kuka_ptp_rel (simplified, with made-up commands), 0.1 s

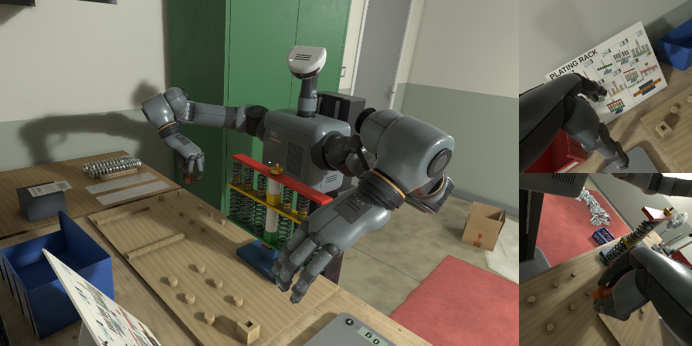R joints 74 61 -48 110 126 -84 -49, 461 -55 1076, 0 0 -100, -47 88 0, 19, tips 17 26 124, 25 62 125, 6 62 124, -14 42 56. L joints 36 88 -2 78 98 -85 6, 561 533 1173, 0 -26 -97, -100 1 0, 96, tips 17 13 122, 29 -106 123, 6 -107 125, -18 -107 121. Torso joints 619. Camera 898 810 1486, -59 -72 -38, -79 61 6

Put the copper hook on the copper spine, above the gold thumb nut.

R: PTP_REL {A1 2.71, A2 -1.96, A3 -0.27, A4 -1.27, A5 0.16, A6 0.55, A7 2.60}
R: GRIP(4.6)
L: PTP_REL {A1 0.16, A2 -0.02, A3 -0.09, A4 -0.04, A5 -0.04, A6 -0.06, A7 0.02}
